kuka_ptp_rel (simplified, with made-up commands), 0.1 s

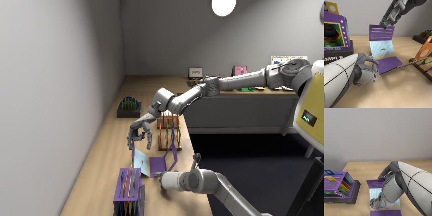R joints 57 42 -56 91 52 -56 88, 773 -97 993, -3 59 -81, 95 -23 -20, 40, tips 12 13 134, 16 92 135, 7 47 80, -11 43 72. L joints 44 32 -68 97 27 -39 94, 637 -47 858, -12 -64 -76, -99 8 9, 0, tips 27 -85 102, 31 -117 131, 6 -43 70, -10 -40 64. Torso joints 781. Base. Camera 712 522 1496, -4 -89 -46, -100 4 2

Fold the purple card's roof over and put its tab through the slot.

R: PTP_REL {A1 -0.92, A2 2.05, A3 0.13, A4 3.66, A5 1.17, A6 0.29, A7 -0.28}
R: GRIP(36.8)
R: SET_index({index_x 0.0, index_y -1.1, index_z 0.0})
L: PTP_REL {A1 0.03, A2 0.02, A3 0.00, A4 0.01, A5 0.06, A6 -0.01, A7 -0.01}
